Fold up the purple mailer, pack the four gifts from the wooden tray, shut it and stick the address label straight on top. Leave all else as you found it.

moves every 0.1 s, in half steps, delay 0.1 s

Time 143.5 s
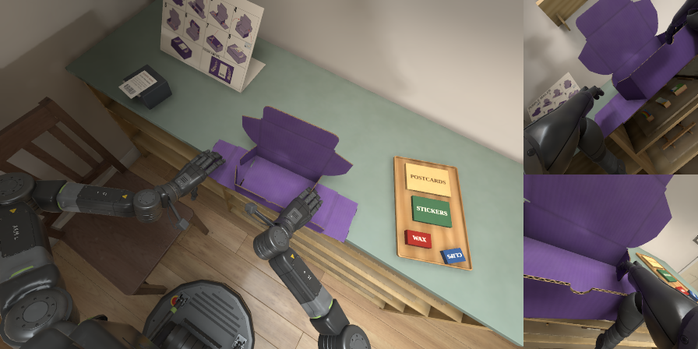C566 R534702306510594531572471563096t515463605i521629607m504630608r487631604l469625583e557680212 L464699328534585540443553437096t515536606i521370607m504370608r487369605l469375583e355657296

L497560443524482482500
L501558438522482488500
L502552440518482495500e546578492
L503548447510482501500
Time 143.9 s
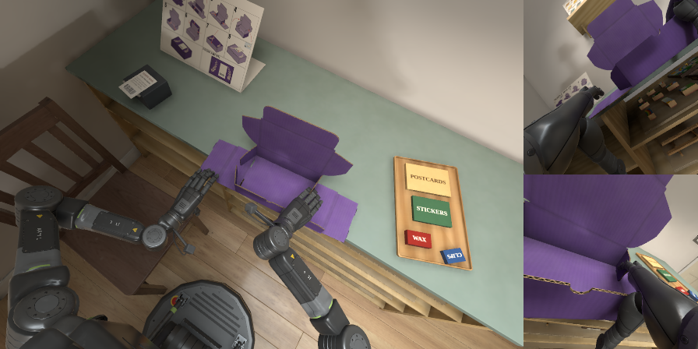C566 R534702306510594531572471563096t514463605i521629607m504630608r487631604l469625583e557680212 L463711318537573558460569439096t515536606i521370607m504370608r487369605l469375583e360673293

Rt500499499 L505544462502482507500
L508544471497482510500
L507534481495486511500
L506524487493490509500
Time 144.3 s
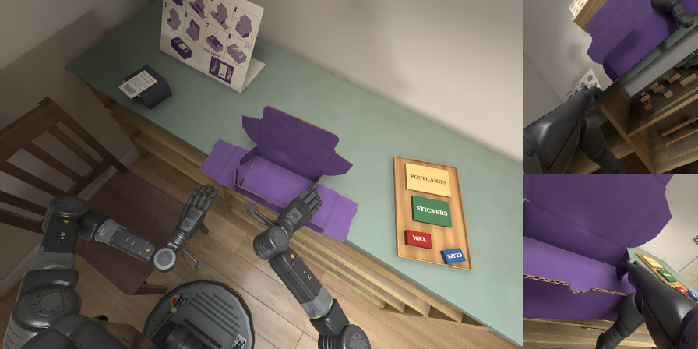C566 R534702306511594531572471563096t514463605i521629607m504630608r487631604l469625583e557680212 L463721310528571564466570437096t515536606i521370607m504370608r487369605l469375583e369686291

L504510495
Rt501499499m500500499 L501504496
hold
hold
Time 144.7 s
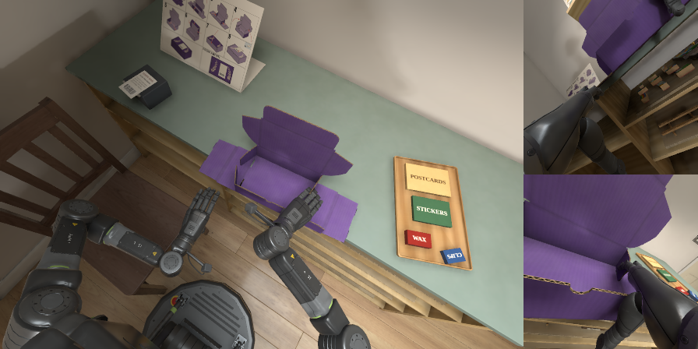C566 R534702306511594531572471563096t515463605i521629607m504630608r487631604l469625583e557680212 L464725308522574563466567434096t515536606i521370607m504370608r487369605l469375583e373689290

hold
Rm500500501
hold
L502498501
hold
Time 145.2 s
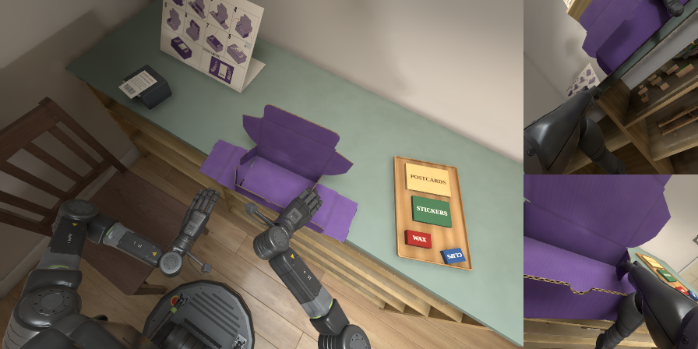C566 R534702306510594531572471563096t515463605i521629607m504631608r487631604l469625583e557680212 L463725308522574563466567434096t515536606i521370607m504370608r487369605l469375583e372689290

hold
Rt500499499 L501496498
hold
hold
Rt490505504r498495507
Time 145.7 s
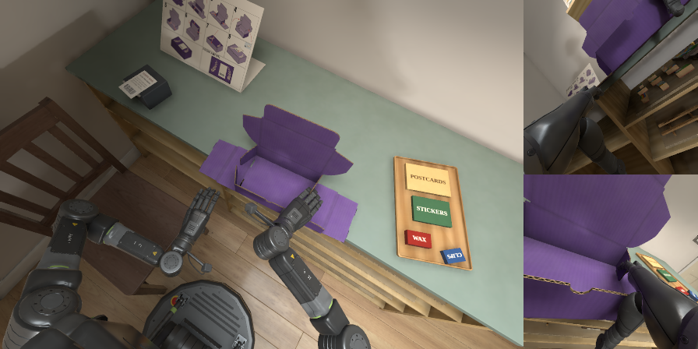C566 R534702306511594531572471563096t515463605i521629607m504631608r487631604l469625583e557680212 L464725308522574563466567434096t515536606i521370607m504370608r487369605l469375583e373689291

Rr499495507
Rr500493507
Rr501489507
Rr501488507
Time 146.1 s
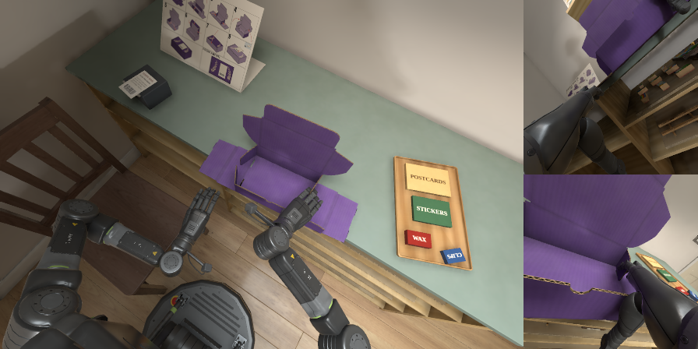C566 R534702306511594531572471563096t506467608i521629607m504631608r486626611l469625583e557680212 L464725308522574563466567434096t515536606i521370607m504370608r487369605l469375583e373689291

Rr501488507
Rr500489505
hold
hold
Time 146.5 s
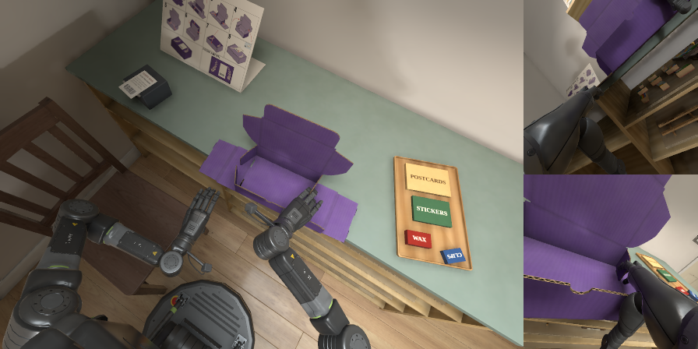C566 R534702306511594531572471563096t505468609i521629607m504631608r487611620l469625583e557680212 L464725308522574563466567434096t515536606i521370607m504370608r487369605l469375583e373689291

R501502498499500502500
R499502498497500503500
R497500495495500505500
R497500495492498506500
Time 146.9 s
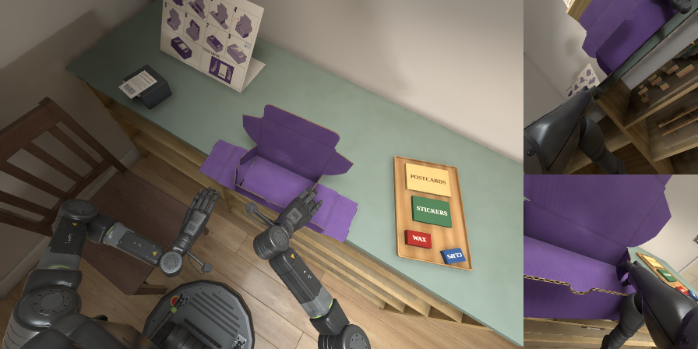C566 R534702306510595530572472563096t505468609i521629607m504631608r487607621l469625583e557680213 L464725308522574563466567434096t515536606i521370607m504370608r487369605l469375583e373689291

R495500495490498506500r501499501
R495500495490500507500r501498502
R493502494490500507500r501496502
R495502495490500507500r501494502
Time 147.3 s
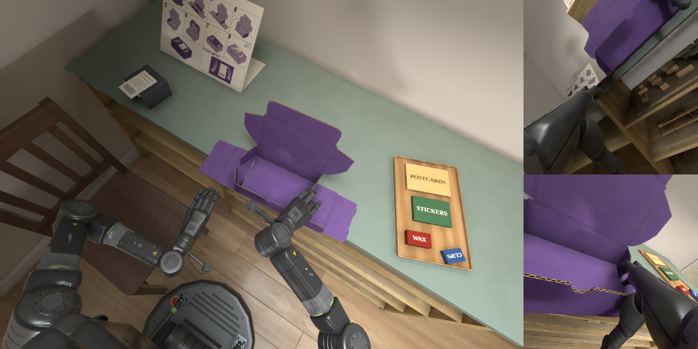C566 R533702305506597524573479565096t505468609i521629607m504631608r488609621l469625583e557679214 L464725308522574563466567434096t515536606i521370607m504370608r487369605l469375583e373689291

R495504495490500506500r500491502
R495504496493500504500r499488502
Rr498487503
Rr498484504
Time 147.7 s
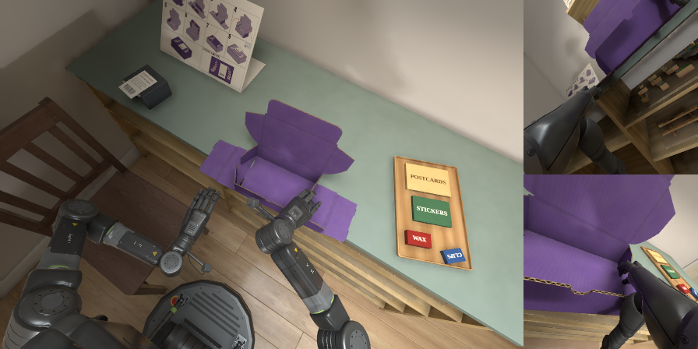C566 R532702304504598519573484566096t505468609i521629607m504631608r488611620l469625583e556678215 L464725308522574563466567434096t515536606i521370607m504370608r487369605l469375583e373689291

R499506496r498482504
Rr498481504
Rr498481504
hold
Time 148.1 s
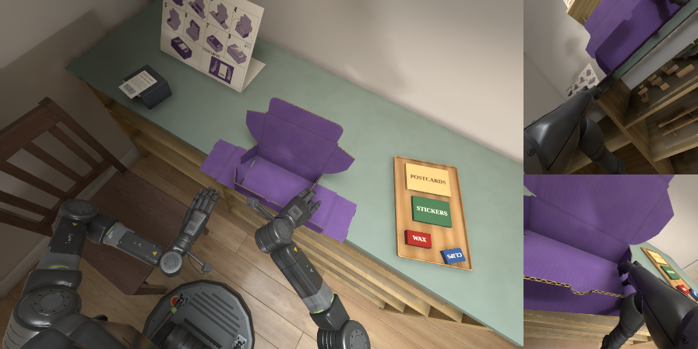C566 R532701304505598519573483567096t505468609i521629607m504631608r487607621l469625583e556678215 L464725308522574563466567434096t515536606i521370607m504370608r487369605l469375583e373689291

hold
hold
R497510495496498505500
R497510495496494505500
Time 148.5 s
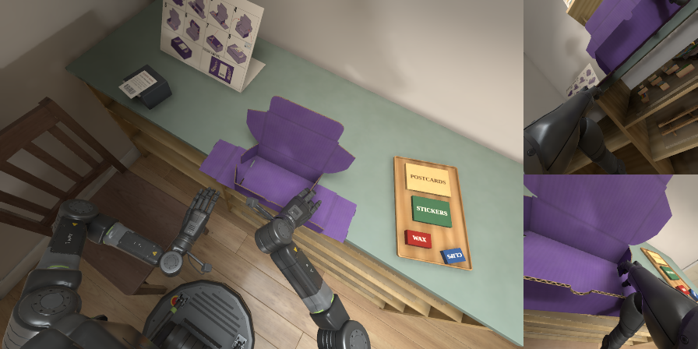C566 R532701304505598519573483567096t505468609i521629607m504631608r486606622l469625583e556678216 L464725308522574563466567434096t515536606i521370607m504370608r487369605l469375583e373689291

R496512493496490507500
R496512493494490507500r504503499
R496514493494492507500r507504498
R497514497r510504498
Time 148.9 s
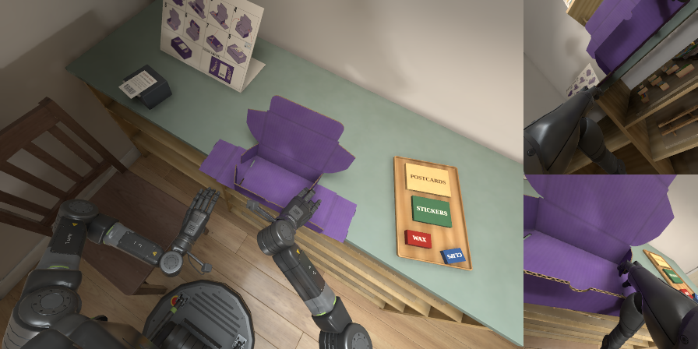C566 R532701304504598519569484571096t505468609i521629607m504631608r485606622l469625583e558678214 L464725308522574563466567434096t515536606i521370607m504370608r487369605l469375583e373689291

Rr508499500
Rr503492503
Rr497486505
R501498498500500500500r496486505
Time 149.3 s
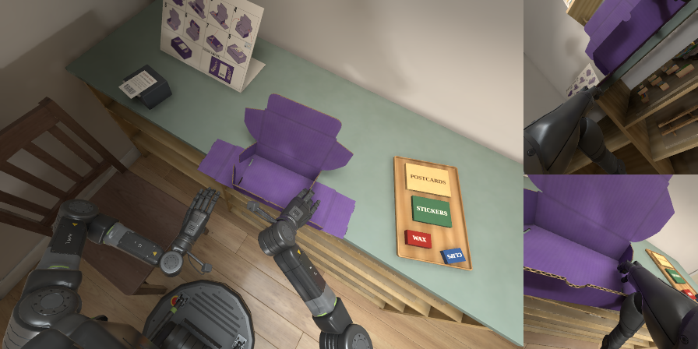C566 R532702304503598518568485572096t505468609i521629607m504631608r494613619l469625583e558678214 L464725308522574563466567434096t515536606i521370607m504370608r487369605l469375583e373689291

hold
hold
Rr498491503
hold
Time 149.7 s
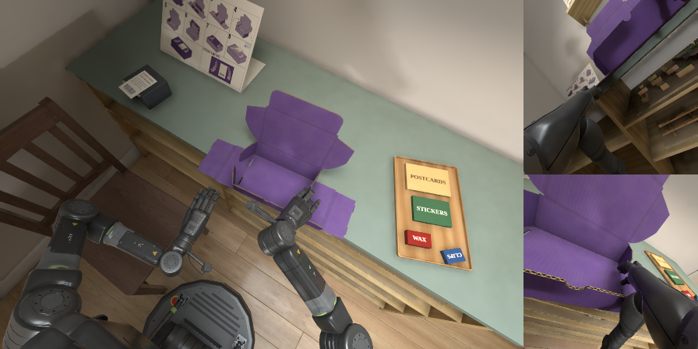C566 R532701304504598519568483572096t505468609i521629607m504631608r491608621l469625583e558678214 L464725308522574563466567434096t515536606i521370607m504370608r487369605l469375583e373689291

R499502496r499494502 L498494499501502498500t500496504i500504504m500504504r500505504l501503504
R499498496r500499500 L494478507505506495500t500491508i500509508m500509508r500510508l502507509
R499492496t500499499r500501499l500501499 L490458520507512491500t500488510i500512510m500511510r500513510l502509510
R499484498t500498498r500502499 L488438542503520490500t500490507i500514509m500512509r500512509l501510509
R499474498 L490426564496526493500t500493504i500514509m500513508r500512508l501511509
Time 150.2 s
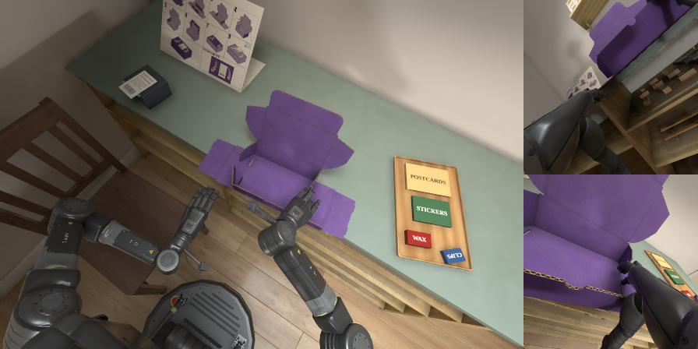C566 R532701304503598518568484572096t505468609i521629607m504631608r491608621l469625583e558678214 L463721310527572564466569437096t515528614i521379615m504378616r487379612l471382591e369686291

R499464498 L492424573485524502500t500496502i500513507m500513507r500512506l500511508
R499456496 L499424570476522512500t500496502i500513505m500512504r500513504l500510507
R499448496 L506422560474522518500t500496502i500513502m500512502r500512502l500509506e469404514
R501444496 L514428546476524520500t500493504i500508501m500511501r500511500l501507504
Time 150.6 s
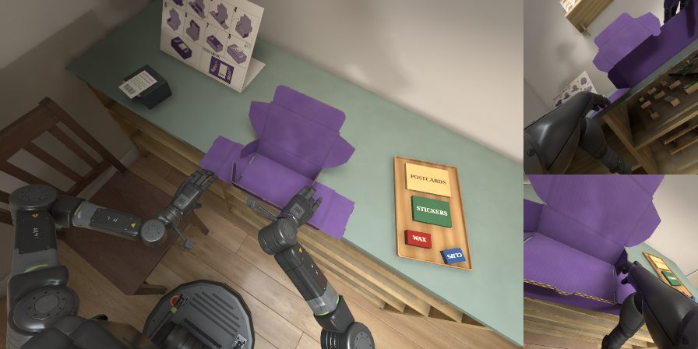C566 R532695303503598518568485572096t505466607i521629607m504631608r491610621l469626582e558675215 L462707324536578552455563437096t515520619i521396625m504394625r488394621l472395602e357667294

R503442497499498502500 L525432528479526521500t500492504i500505500m500506500r500505500l501507503
R509444498499492504500t504498499r499505497e511468505 L533432516479530521500t500489504i500503500m500505500r500504500l500504502
R522454502495484509500t507498499r498510493l500500501 L537434508482530520500t500488502
R538460506494474513500t507498499r497513491 L539432509482532520500t500491501
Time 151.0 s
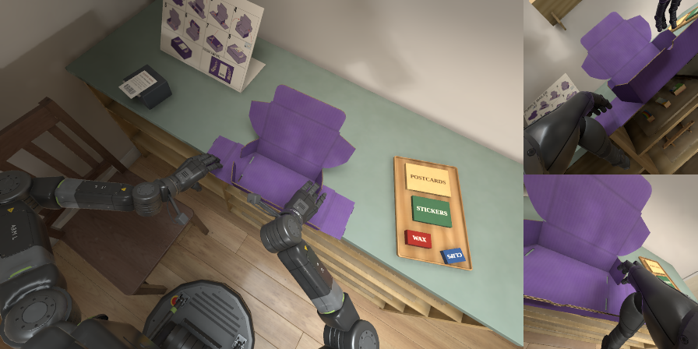C566 R532684303501598518567486573096t506466607i521629607m504631608r491611620l469626582e559670218 L466694330531589533435545439090t515511623i521406626m504405625r488404622l473404607e356653297

R547466511495468519500t505499500r498513489 L542436508482532520500
R551466512494466521500t503500500 L542436508484532520500t500499500i500501500
R550466514494466521500t502500500r499507494 L540448505486532521500t500494501i500504500m500502500
R546468513495466517500 L543460502489536518500t500498500i500499500m501500500
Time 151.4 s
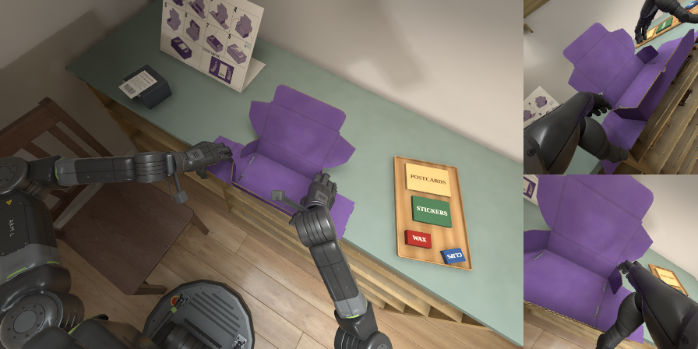C566 R540677305487598511551497586096t514464606i521629607m504631608r488627608l469625583e564666214 L474681332523596516418528451080t515502624i521407625m504407625r488406622l472405607e364645303

R537474508496474513500 L549478497494538515500m500499500
R526482505497482510500r500501499 L554492494497540512500i500498500m500499500
R512488501500490506500 L554500492499540510500e568492523
L554502494499540510500
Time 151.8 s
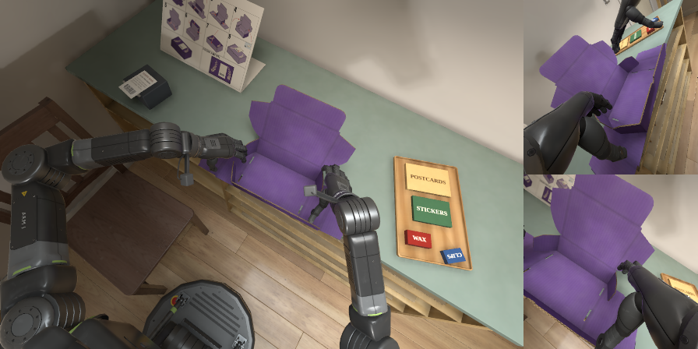C566 R547672308475597504534505594096t515464606i521629607m504631608r488631605l469625583e565662214 L483676332515599506405516473078t515500625i521407626m504406625r488406622l472405607e377641309

L554500494499540510500
L555498495499540510500
L555500495501540511500
L554502494501538511500
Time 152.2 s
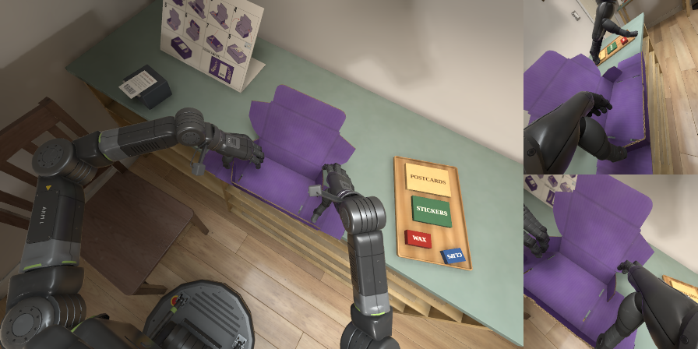C566 R548671308474596504532505595096t515464606i521629607m504631608r488631604l469625583e565662214 L494676331509600501400509500078t515500625i521407625m504407625r488406622l472405607e392641312

L552506494501536511500
L547516495499534510500
L536540498500526506500
L525566499501516504500
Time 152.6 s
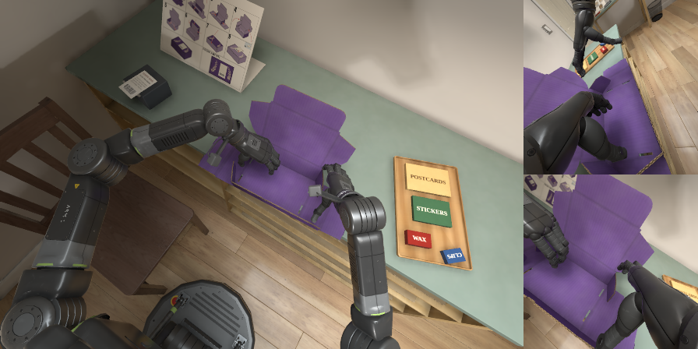C566 R548671308474596504532505595096t515464606i521629607m504631608r488631604l469625583e565662214 L505678331501600500403501526078t515500625i521407625m504407625r488406622l472405607e410641313

L516582500502510501500e529536494
L512580501500506500500
L506562502500504500500
L502542499
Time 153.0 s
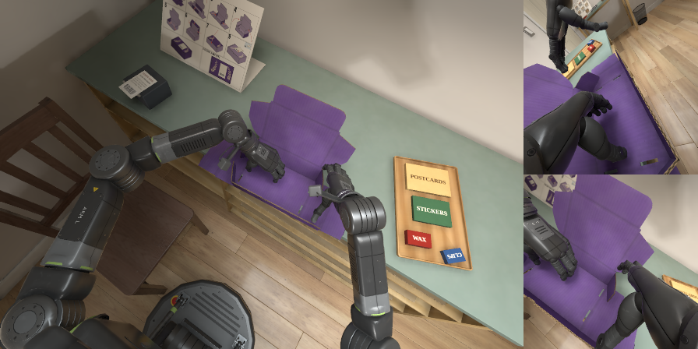C566 R548671308474596504532505595096t515464606i521629607m504631608r488631604l469625583e565661214 L509693331499600500406499535078t515500625i521407625m504407625r488406622l472405607e417648312

L501526498
L499518498
L496522499
R500500500 L498524499
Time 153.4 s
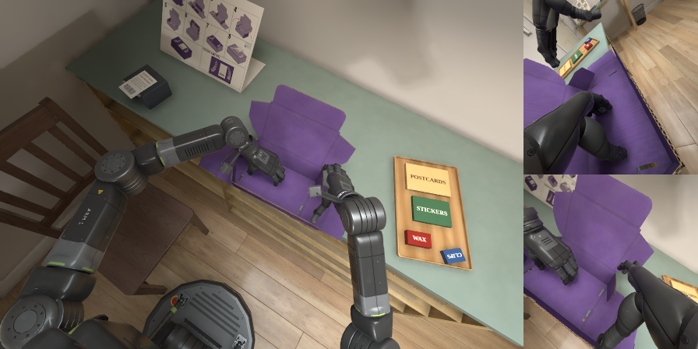C566 R548671307474596504532505595096t515464606i521629607m504631608r488631604l469625583e565661214 L510698331501600500407501536077t515500624i521407625m504408624r488406622l472405607e418651311

R505502497498500501500 L501524498501502502500m500498501
R508504492 L503524497501506502500t500499500m499497501
R514504485497498503500 L508524494499510504500
R518504482499496504500 L511524489499512504500t498497500m499495501
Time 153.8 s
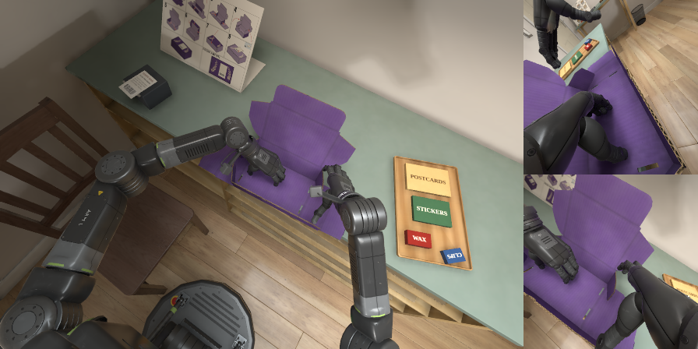C566 R548672307473596503532506594096t515464606i521629607m504631608r488631604l469625583e565662214 L510698331501600501407501537078t516502624i521408626m504410625r488406622l472405607e419652311

R520502481498496506500 L516524486501512504500i500497500m500493502
R521502479498496506500 L517524484501512504500t497495501i501494500
R519504478496496505500 L515524483500510506500t498494501i501490499m500494501
R519506478 L510524486500508506500t498493501i501491499m500492501
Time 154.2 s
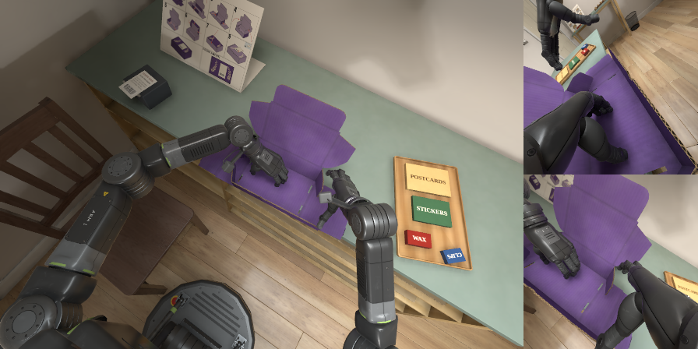C566 R551673303470595501529508595096t515464606i521629607m504631608r488631604l469625583e567663210 L513698330502600500410502544078t516503624i520412626m503409625r488406622l472405607e423652310

R515502483499498504500 Lt498491501i500499500
R510500488 Lt498490501i500502500m501486502
R506500493 L498522491501502504500t498489501i500503500m502484502
Lt498489501m502482502
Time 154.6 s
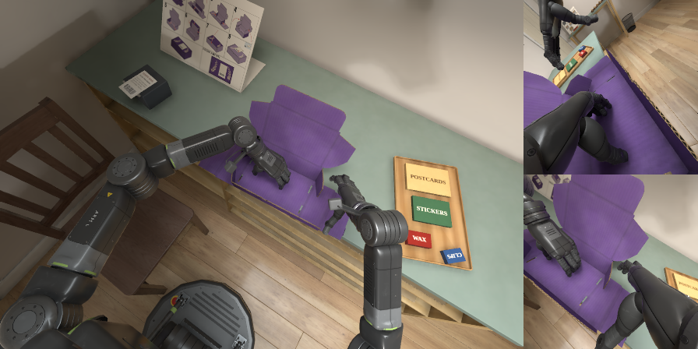C566 R554674300467595500528510596096t515464606i521629607m504631608r488631604l469625583e568664208 L514698329501600500411501546079t515504624i521405625m503414624r488406622l472405607e425652310

Lt499489501m502481501
L501524490t499489501m502481501
Lm501482501
Lm501485501
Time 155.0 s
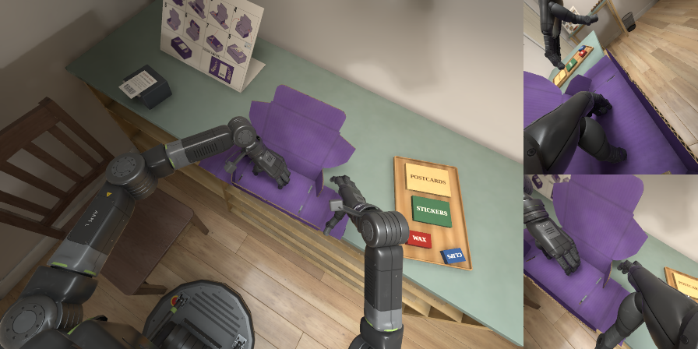C566 R555674299467595500528510596096t515464606i521629607m504631608r488631604l469625583e568664207 L514698329501600501411501546079t514501624i521406625m505407625r488406622l472405607e424652310

Lt500490501
R502498499 Lt501491501m500489501
Lm500490501
hold
Lt502493500m500492500
hold
Lm499493500
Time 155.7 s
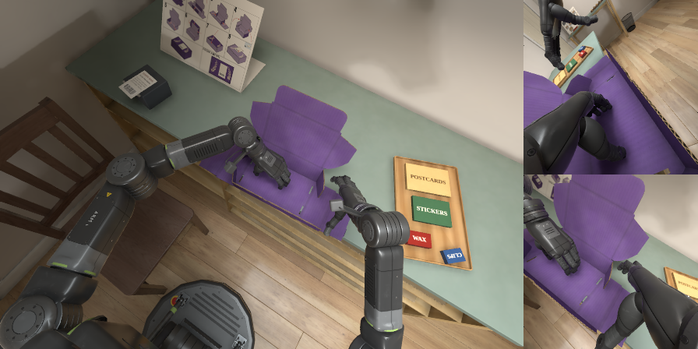C566 R555674299467595500528510596096t515464606i521629607m504631608r488631604l469625583e568664207 L514698329502600501411501546079t514499624i521406625m505403625r488406622l472405607e425652310

R499500502500498500500 L500524494t502493501m499493501
R498500506500496500500 L497524495t503493501m499494501
R499502512500492500500 L495524496m499495501
R497502518500490500500 L490524497
R495504524500488500500 L488524499m499496501
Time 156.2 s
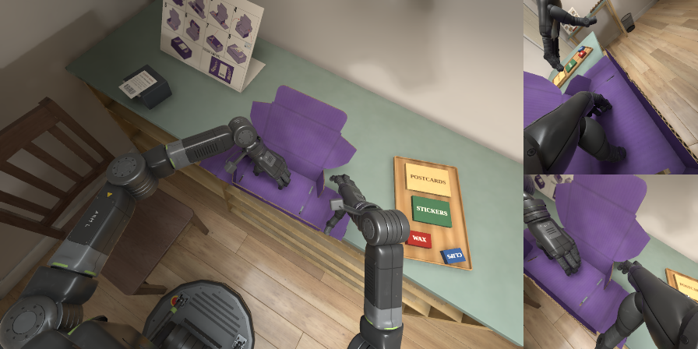C566 R555674300468595499525510596096t515464606i521629607m504631608r488631604l469625583e568663208 L514698329501600501412501547079t514499624i521406625m504403625r488406622l472405607e425652310

R493502525502486501500 L487524501t504494501m499497501
R496502522502488499500 L487524501m499499501
R498500516502492499500 L489526501t504497501m499501502
R498500508 L489526501t504499501m500504502
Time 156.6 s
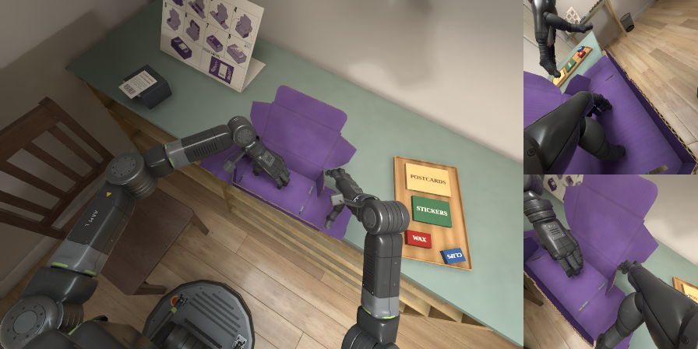C566 R554675305468595496516509598096t515464606i521629607m504631608r488631604l469625583e565662213 L513698329501600501412500547077t514495625i521406625m504400625r488406622l472405607e424652310

Lm500505501
Lt504502500m500501501
Lt502499500i500503501m500501500
Lt502493500i500507501m500502500
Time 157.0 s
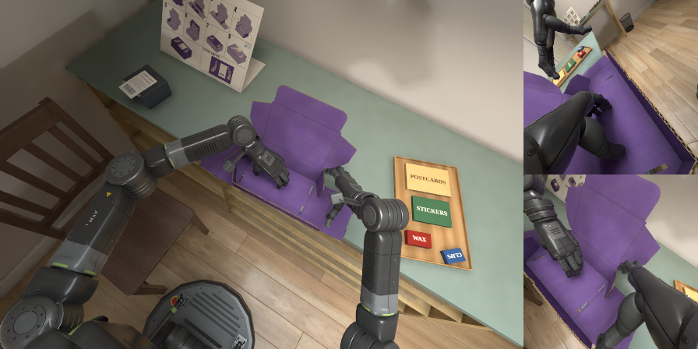C566 R554675306468595496515509599096t515464606i521629607m504631608r488631604l469625583e565662214 L513698330501600501412500547077t514495625i521406625m504399626r488406622l472405607e424652310

Lt502488500i500508501m500504500
Lt502491500
R498498501 Lt502494500i500504500
R495498503 Lt502498500i500503500m500503500
Lt502500500i500501500
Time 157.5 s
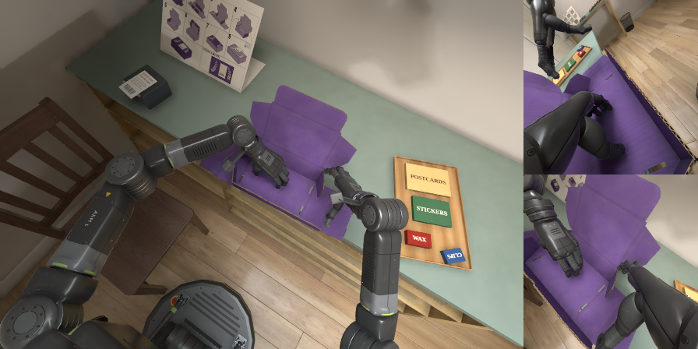C566 R554675306468595497515509599096t515464606i521629607m504631608r488631604l469625583e565662214 L513698330501600501412500547074t513493625i521409626m504400625r488406622l472405607e424652310

Lt502501500
Lt502502500i500500501
Lt502503500i500499500
R500500500 Lt502504501
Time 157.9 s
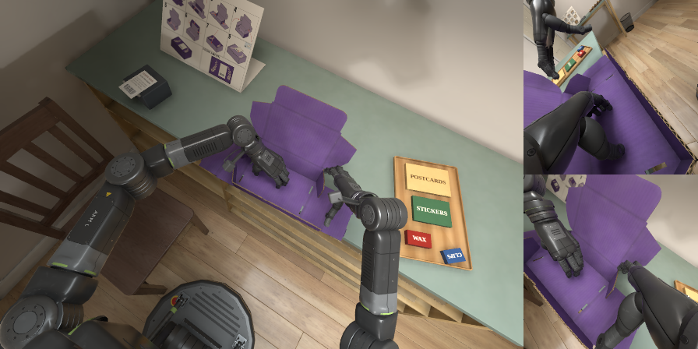C566 R553675306468595496515509599096t515464606i521629607m504631608r488631604l469625583e565662214 L513698330501600500412500547074t513494624i521409626m504401625r488406622l472405607e424652310

R498504499499500502500
R496510499499502502500
R494518498499502504500 Lt502504500
R493524496499504504500
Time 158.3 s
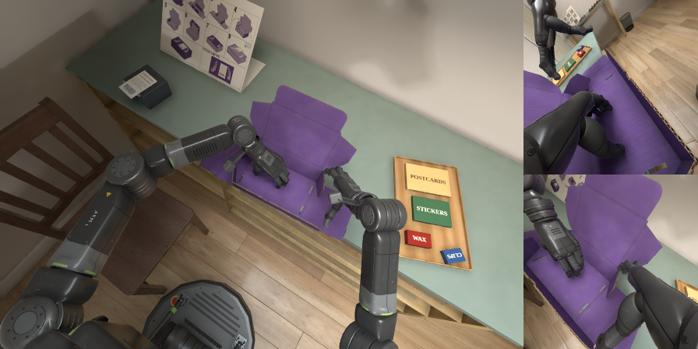C566 R553676306467594497516509598096t515464606i521629607m504631608r488631604l469625583e565663214 L513698330500600501412500547073t513494625i521409626m504402625r488406622l472405607e424652310

R493526496499504504500
R491522495499504502500 Lm500500501
R490522493499504502500
R486520492498504501500
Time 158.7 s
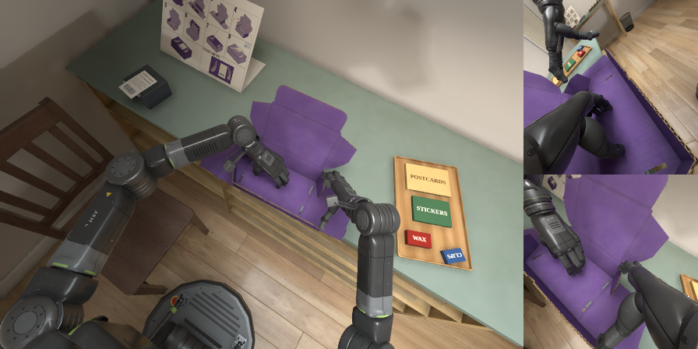C566 R552682305465594497518510598096t515464606i521629607m504631608r488631604l469625583e565666212 L513698330500600501412500547073t513494625i521409626m504402625r488406622l472405607e424652310

R482518491496508501500
R475522493494512500500e503510490 Lt502504500i500499500
R471526494493518502500m498496503
R466528495491520504500
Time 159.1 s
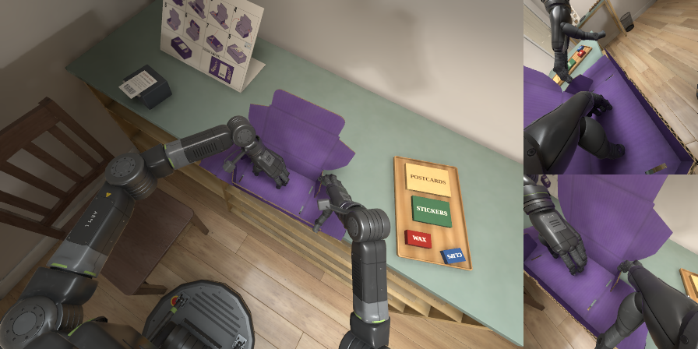C566 R548685303465594499525510596096t515464606i521629607m505632607r488631604l469625583e565669209 L513698330501600501412500547074t513494625i521408626m504402625r488406622l472405607e424652310

R466516495496522501500
R464516494500522500500i499501500
R466518495505520497500
R469520500505520495500
